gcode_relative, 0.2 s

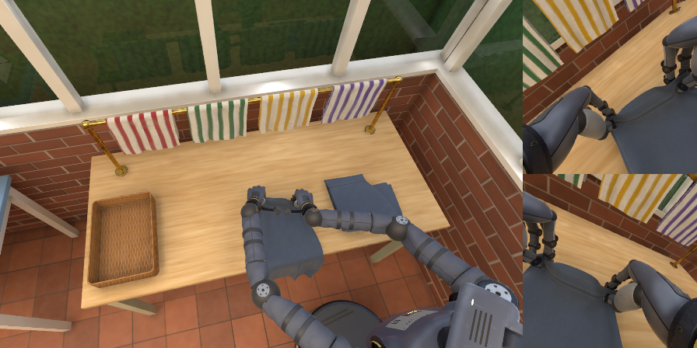R 698 68 45, 26 11 -96, 88 -43 19, 0, tips 14 38 124, 22 50 126, 9 54 128, -13 47 122, -28 49 109. L 762 196 49, 10 -22 -97, -87 46 -19, 0, tips 15 -37 124, 21 -50 125, 9 -52 127, -13 -47 122, -28 -49 109. Base. Camera 258 460 1273, 44 -22 -87, -39 -92 3

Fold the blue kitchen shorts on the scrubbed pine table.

T1 G91 G1 X-0.4 Y-0.1 Z0.3
T2 G91 G1 X-0.4 Y-0.1 Z0.3
M100 (base) 5.3 0.0 -0.1
